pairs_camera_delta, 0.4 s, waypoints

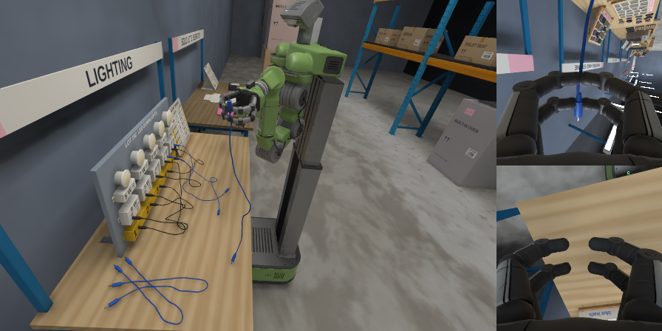R -60 -287 1776, -10 84 53, -17 51 -84, 22, tips 18 -19 131, 18 19 131, -18 19 131, -18 -20 131. L -56 -142 662, -55 61 -57, 84 36 -41, 0, tips 19 7 131, 18 -5 131, -18 -11 129, -18 11 129. Base. Camera 1636, 10 -84 -54

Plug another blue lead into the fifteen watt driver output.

R: position x=+0 y=+0 z=+0 grip=-1 thumb thumb_x=+0 thumb_y=+0 thumb_z=+0 index index_x=+0 index_y=+0 index_z=+0 middle middle_x=+0 middle_y=+1 middle_z=+0 ring ring_x=+0 ring_y=+0 ring_z=+0 | L: position x=-90 y=+61 z=+121 rotation rx=+12.5 ry=+19.3 rz=-1.4 grip=+1 thumb thumb_x=+0 thumb_y=-15 thumb_z=-11 index index_x=+0 index_y=+23 index_z=-18 middle middle_x=+0 middle_y=+21 middle_z=-13 ring ring_x=+0 ring_y=-21 ring_z=-13 | base forward=+0 left=+0 turn_left=+0.0
